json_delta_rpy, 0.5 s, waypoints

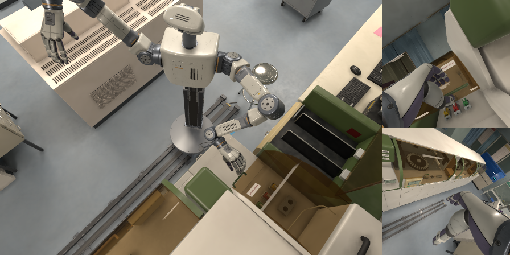R 353 -400 1723, 0 0 -100, 100 0 0, 96, tips 15 -12 123, 21 106 124, 4 106 125, -13 107 122, -28 104 102. L 584 322 1235, 55 48 -69, -41 -56 -72, 38, tips 15 -21 124, 21 -73 125, 4 -73 125, -12 -74 122, -28 -76 109. Base. Camera 886 158 2374, -40 -8 -91, -17 99 -1

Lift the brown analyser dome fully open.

{"right": {"position": {"x": -0.6, "y": -0.2, "z": 0.0}}, "left": {"position": {"x": 5.1, "y": 5.6, "z": -13.8}, "rotation": {"roll": 0.1, "pitch": -1.0, "yaw": 1.0}, "grip": 0.40, "thumb": {"thumb_x": 0.1, "thumb_y": 1.1, "thumb_z": 0.1}, "index": {"index_x": 0.0, "index_y": -0.2, "index_z": 0.0}, "middle": {"middle_x": 0.0, "middle_y": 0.0, "middle_z": 0.2}, "ring": {"ring_x": 0.0, "ring_y": 0.3, "ring_z": 0.0}}}
